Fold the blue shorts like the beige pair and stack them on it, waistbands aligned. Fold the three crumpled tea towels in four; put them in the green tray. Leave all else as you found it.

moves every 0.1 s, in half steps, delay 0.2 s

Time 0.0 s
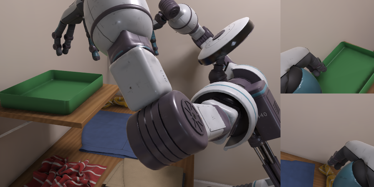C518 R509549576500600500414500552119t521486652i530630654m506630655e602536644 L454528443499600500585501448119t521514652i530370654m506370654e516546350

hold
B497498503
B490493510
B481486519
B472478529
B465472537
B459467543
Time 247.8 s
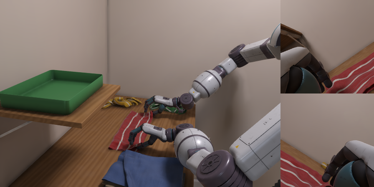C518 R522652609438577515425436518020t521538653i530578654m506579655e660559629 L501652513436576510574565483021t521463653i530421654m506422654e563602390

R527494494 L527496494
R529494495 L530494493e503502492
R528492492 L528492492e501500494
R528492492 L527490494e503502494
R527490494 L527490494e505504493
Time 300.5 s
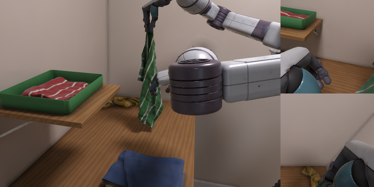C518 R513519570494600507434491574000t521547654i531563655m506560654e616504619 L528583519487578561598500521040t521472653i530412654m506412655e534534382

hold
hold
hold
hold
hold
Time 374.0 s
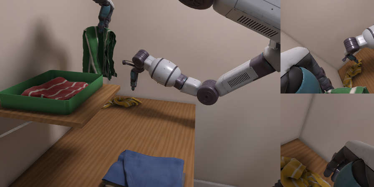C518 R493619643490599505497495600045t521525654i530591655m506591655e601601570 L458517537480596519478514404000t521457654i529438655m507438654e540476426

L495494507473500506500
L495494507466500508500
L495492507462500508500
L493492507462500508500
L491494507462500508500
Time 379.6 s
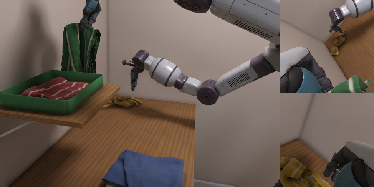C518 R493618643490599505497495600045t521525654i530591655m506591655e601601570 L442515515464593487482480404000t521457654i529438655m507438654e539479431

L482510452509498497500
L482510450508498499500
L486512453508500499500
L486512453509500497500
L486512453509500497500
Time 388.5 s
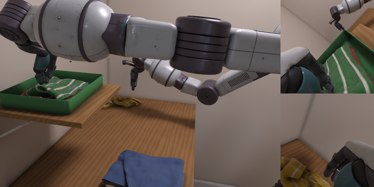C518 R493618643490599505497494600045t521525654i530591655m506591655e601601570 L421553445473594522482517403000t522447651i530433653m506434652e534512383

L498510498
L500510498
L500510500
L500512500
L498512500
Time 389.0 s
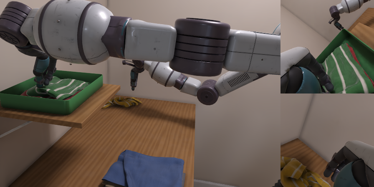C518 R493618643490599505497495600045t521525654i530591655m506591655e601601570 L421555445473594522482517403003t521454653i530430654m506430654e534513383

L498510500
L498510500
L500510500
L500512500
L500512500
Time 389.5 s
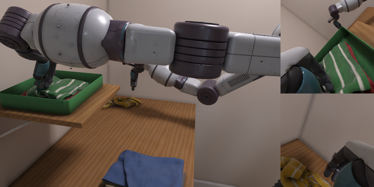C518 R493618643490599505497495600045t521525654i530591655m506591655e601601570 L420558445473594522483517403003t521454653i530430654m506430654e534514383

L498512500
L498510500
L500512500
L500512500
L500512498
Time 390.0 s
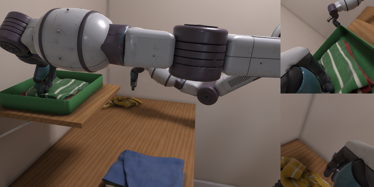C518 R493618643490599505497495600045t521525654i530591655m506591655e601601570 L420561445473594522483517403003t521454653i530430654m506430654e533516383

L498510498
L498510500
L500512500
L500514500
L498514498i499500501
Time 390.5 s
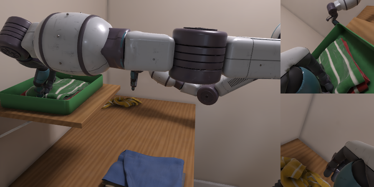C518 R493618643490599505497495600045t521525654i530591655m506591655e601601570 L420564445473594522483517403003t522453653i530430654m506430654e533517383

L498510500
L498502500
Lt500502501
hold
L500502500t500502501
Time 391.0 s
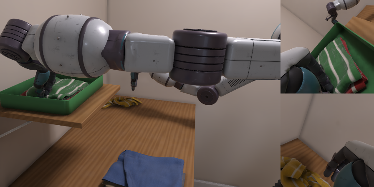C518 R493618643490599505497495600045t521525654i530591655m506591655e601601570 L420565445473594522483517403001t521452652i529430655m506430654e533518383

Lt500503501i501500499
hold
Lt501503501
Rt500501500i500499500m500499500 Lt501503501i500499500
Rt500498500i500502500m500502500 L498498500t501507501i500496500m500496500
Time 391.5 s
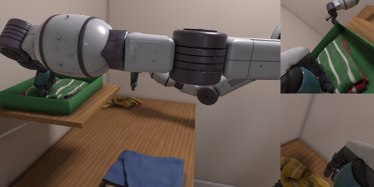C518 R493618643490599505497495600045t521525654i530591655m506591655e601601570 L420565445473594522482517403002t521453653i530431654m506430654e533518383

R500502500t500496500i500504500m500504500 L500492498t501509501i500495501m500495501
L500484498t501509500i500496500m500496500
R502504502502498500500i500502500 L502476498
R502504502 L504470499t500500499
R504506503502498502500 L504468499t499497499
R502506502 L506466499t499496500
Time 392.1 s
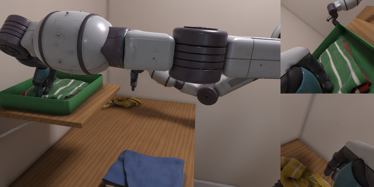C518 R493619644490599506496494600052t521522654i530594655m506594655e601601570 L420562445473594522483517403016t522462654i530426654m506426654e534516383

R504508503502498502500 L508464499
R502506502504498503500 L510462500500500498500
R504506503 L512460498501500496500
R503508505502498500500 L522460502503500494500
R503508505504496503500 L532456505503500492500
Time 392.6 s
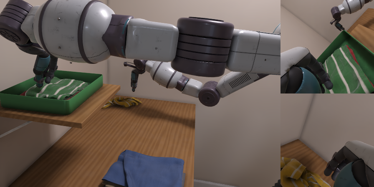C518 R494620644488599507495492600052t521522654i530594655m506595655e603603570 L422552444473594522483518403013t521458653i530426654m506426654e535511380

R504510503504496503500 L541454511504500490500
R506510503504498503500 L552452517504500489500
R505508507504498503500 L559458522506498489500
R505510507504496503500 L565466525506500487500
R505512505504496503500 L562480529504500487500
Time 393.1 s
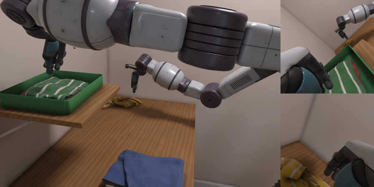C518 R495623646487599510492489599052t521522654i530594655m506595655e606605570 L431541447480595524484521404013t521458653i530426654m506426654e538506373

R503512505504496503500 L557490532502500488500
R503510507505496505500 L557498536500500488500
R505512509506496503500 L557502536498500488500
R507512507504496503500 L558504540496502487500e508486491
R505508507504496503500 L558504542496502487500
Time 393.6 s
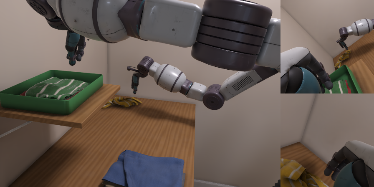C518 R495625647483598513489485598052t521522654i530594655m506595655e610608571 L448535455489596526488525404013t521458653i530426654m506426654e542504362

R505510507503498505500 L559506546496502487500
R505514505504498503500 L559512546496500487500
R505512505504496503500 L559510548496500487500
R503508507506496503500 L559508548496502489500
R505510507506496503500 L559510548496502489500
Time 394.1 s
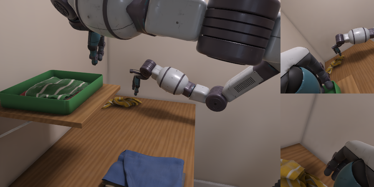C518 R497628649481597516487482597052t521522654i530594655m506595655e614611571 L464537466500598522489522403013t521458653i530426654m506426654e544501361

R505512507504496503500 L556510550496500487500
R507510507503496505500 L554512550496500487500
R505508507503496505500 L554514550496502487500
R507512507504496503500 L553516549496500487500
R505510507504498503500 L549516547496494487500e495488515
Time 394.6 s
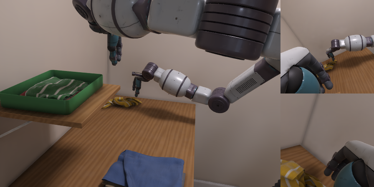C518 R498630651477596519483477596052t521522654i530594655m506595655e619613572 L480540479510598518491519402013t521458653i530426654m506426654e543499363

R505510507504498503500 L549522547496492485500e498490510
R505508507505496505500 L552526551498490486500
R507512507 L552536553498488486500
R505508507504496503500 L552536553498488486500
R503508507503496505500 L552542553498488486500
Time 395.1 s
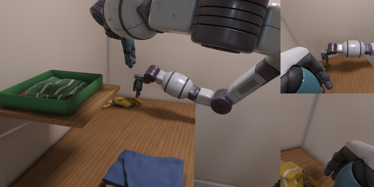C518 R499633653474594521481473595052t521522654i530594655m506595655e623615572 L494545492522596515498516401013t521458653i530426654m506426654e542497367

R505512507503496505500 L552548553499488484500
R505510507503496505500 L550550553498488486500
R505510509504496503500 L546548550498488486500
R505512507504496503500 L543548544498488486500
R505510509504496503500 L538546539498488486500
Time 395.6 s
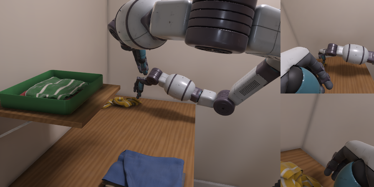C518 R500635655470593523479470593052t521522654i530594655m506595655e627617573 L508556507533593516511514402013t521458653i530426654m506426654e539498372

R505508509503496505500 L533542534500488486500
R507508509503496505500 L528538529500488486500
R507510507503496505500 L523536520500486486500e496500511
R505510509503496505500 L516532513502482488500e501484504
R503510509504496503500 L513526508504476489500e506474499
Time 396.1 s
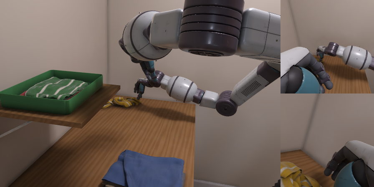C518 R501638657467591525477467591052t521522654i530594655m506595655e631618574 L517567517543588519522510403013t521458653i530426654m506426654e537501378

R503508507504496503500 L513524506504474489500e509468497
R505508507503496505500 L513524504506472491500e508466499
R507514509 L513528504506472491500e506472503
R504510511504496503500 L513526506504472490500e506472503
R502504511505496505500 L511522506504472490500e505474507
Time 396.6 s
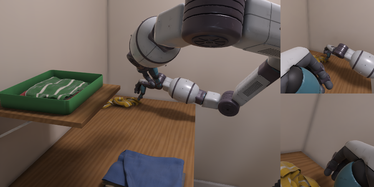C518 R502640659463589527474463589052t521522654i530594655m506595655e634619575 L522574521548582530541509409013t521458653i530425654m506426654e538495378

R505510509503496505500 L511524504506472491500e505476507
R505510509504496503500 L512524502506472491500
R505504509504496503500 L510520502504472490500
R507512507504496503500 L508522501504474490500
R503510509503498505500 L508516503505476493500
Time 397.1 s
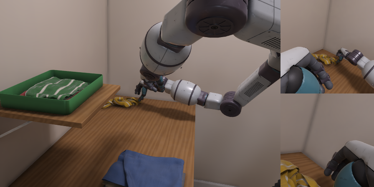C518 R503642662459587528472459587052t521522654i530594655m506595655e637619576 L525581523545575548566508425013t521458653i530425654m506426654e539489379

R503506509501498504500 L506514503505476493500e497516491
R503506507502498502500 L506514501503478492500e497520491
R503506507504496503500 L506514499503480492500e496526487
R501504506 L506508501503482494500e498524489
R505510505502498502500 L506512501503484494500e496528489
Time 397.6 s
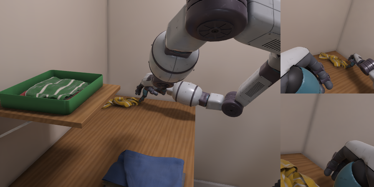C518 R504644664456585529471457585052t521522654i530594655m506595655e640620577 L527585524539570559580505440013t521458653i530425654m506426654e539492379

R501500506 L502502502503486494500e498522488
R505508505502498500500 L502510498501488494500
R501502506 L502502500503488496500e500524490
R501500504502498502500 L502502500503490496500
R502504502 L502506500503492496500e498528488
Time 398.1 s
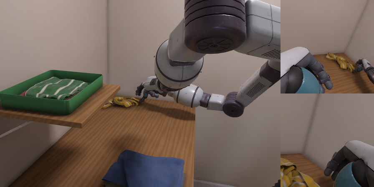C518 R505646665454584530470454584052t521522654i530594655m506595655e642620577 L528587524534566567589501454013t521458653i530425654m506426654e538498376

L502506500500494498500e498528489
R500502502 L500502500500496498500e499520492
Le501506494
hold
hold
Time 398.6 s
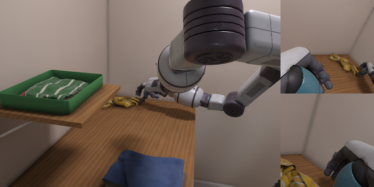C518 R505646666453583530470453583052t521522654i530594655m506595655e642620578 L528588524530564570592500460013t521458653i530425654m506426654e538504373

L500500500
hold
hold
L500502500
hold
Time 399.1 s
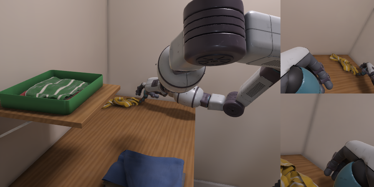C518 R505646666453583530470453583052t521522654i530594655m506595655e642620578 L528588524531564570592499461013t521458653i530425654m506426654e538504373

hold
hold
R500504502
R500508500
R500514500
R500516500
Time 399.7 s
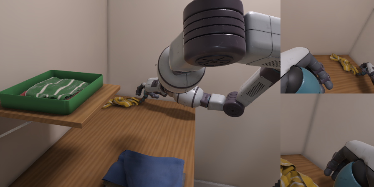C518 R505647666453583530470453583052t521522654i530594655m506595655e642620578 L528588524531564570592499461013t521458653i530425654m506426654e538504373

R500516500
R500512502
R499510506
R498506510500500502500
R496504513e496490511
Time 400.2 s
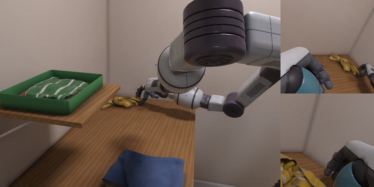C518 R505650666453583530470453583052t521522654i530594655m506595655e642621577 L528588524531564570592499461013t521458653i530425654m506426654e538504373

R493506517e494486513
R493504519e488488510
R493504517t500499499
R493504517
R493504515
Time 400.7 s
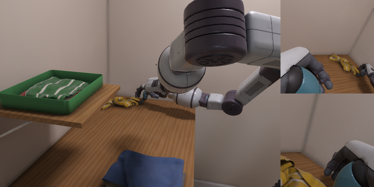C518 R503651670452583530470453583052t521522654i530594655m506595655e640618579 L528588524530564570592500461013t521458653i530425654m506426654e538504373

R496502511
R497502508
R497502506t499498501
hold
hold
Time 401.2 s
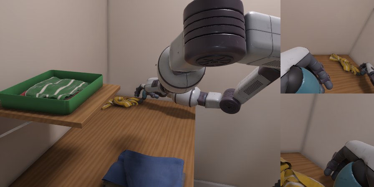C518 R502651673452583529470453583052t522522653i530594655m506595655e637617580 L528588524531564570592499461013t521458653i530425654m506426654e538504373

R500504500
hold
R498504502497500495500
R496504501491500490500t498498500
R493504503486500486500
R493506505483498483500
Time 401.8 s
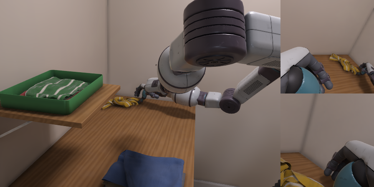C518 R502651673453584529470454584052t522522653i530594655m506595655e637616581 L528588524531564570592499461013t521458653i530425654m506426654e538505373

R491506505479498480500
R491506503479500478500
R491506503479498478500t499496500
R491506503479496478500t499496500
R493506505479496478500t499496500
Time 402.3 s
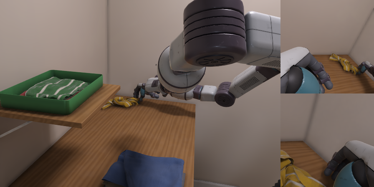C518 R501653674467593515464473589051t521523653i530594655m506595655e630608587 L528588524531564570592500461013t521458653i530425654m506426654e538504373

R493506505481496481500
R493504503484496485500t500497501
R496504501490498488500t501499501
R498502500495498493500t501501500
Rt501503500
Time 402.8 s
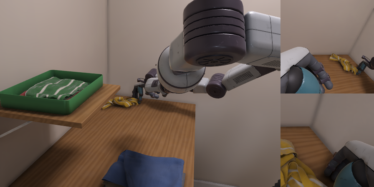C518 R500655674485599497458496591055t520519653i530594655m506595655e618597591 L528588524531564570592499461013t521458653i530425654m506426654e538504373

Rm500499500
hold
hold
R500504498t500502500i500498500m500498500
R501504496t500506500i500495500m500495500
R503504494i500495500
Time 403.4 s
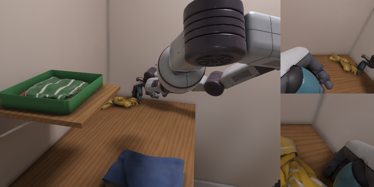C518 R500655674488599495457499590053t521522654i530594655m506595654e615594592 L528588524531564570592499461013t521458653i530425654m506426654e538504373

Rt500505500i500495500m500495500
R503502496t500505499i500495500m500496500
R503502496t500505499i500495500m500496500
R503502494t500504500i500495500m500496500
Rt500503500i500495500m500496500
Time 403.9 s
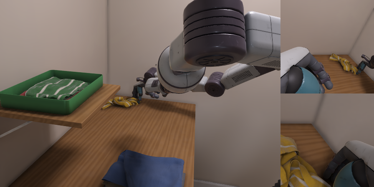C518 R500655673488599495457499590040t521528653i530587655m506589654e616596592 L528588524531564570592499461013t521458653i530425654m506426654e538504373

R501502496t500503500i500495500m500496500
R501502496t500504500i500495500m500496501
R503502494i500495500m500496501
R503502494t500504500i500495500m500496500
Rt500504500i500495500m500495500
